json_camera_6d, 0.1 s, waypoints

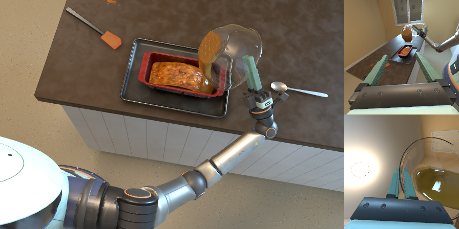R 211 -150 928, -33 -85 -41, -41 -26 87, 10. L -465 -131 839, 93 -19 31, 29 91 -30, 80. Camera 1995, 6 -36 -93
{"right": {"position": [0.211, -0.150, 0.928], "rotation": [0.847, -0.460, 0.265, -0.415, -0.261, 0.872], "gripper": 0.010}, "left": {"position": [-0.465, -0.131, 0.839], "rotation": [0.225, -0.369, -0.902, 0.289, 0.909, -0.299], "gripper": 0.080}}

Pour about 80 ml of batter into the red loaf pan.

{"right": {"position": [0.228, -0.143, 0.936], "rotation": [0.836, -0.428, 0.343, -0.493, -0.312, 0.812], "gripper": 0.000}, "left": {"position": [-0.466, -0.130, 0.838], "rotation": [0.224, -0.368, -0.902, 0.289, 0.909, -0.299], "gripper": 0.080}}
